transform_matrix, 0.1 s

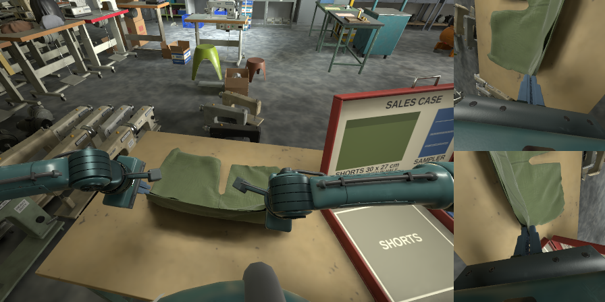R 418 -62 201, 48 -1 -87, 87 -3 48, 4. L 425 281 199, 48 -2 -88, -88 4 -48, 2. Base. Head 8 42. Camera 112 12 650, 74 10 -67, 14 -99 0
right matrix: 0.030 0.874 0.485 0.418 1.000 -0.029 -0.010 -0.062 0.005 0.485 -0.875 0.201; gripper: 0.004
left matrix: -0.039 -0.877 0.479 0.425 -0.999 0.035 -0.017 0.281 -0.002 -0.479 -0.878 0.199; gripper: 0.002
base: 0.000 0.000 0.000
head: 0.139 0.732

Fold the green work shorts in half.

right matrix: 0.037 0.908 0.418 0.384 0.999 -0.034 -0.016 -0.062 0.000 0.418 -0.908 0.168; gripper: 0.000
left matrix: -0.039 -0.912 0.408 0.390 -0.999 0.036 -0.016 0.281 0.000 -0.408 -0.913 0.168; gripper: 0.000
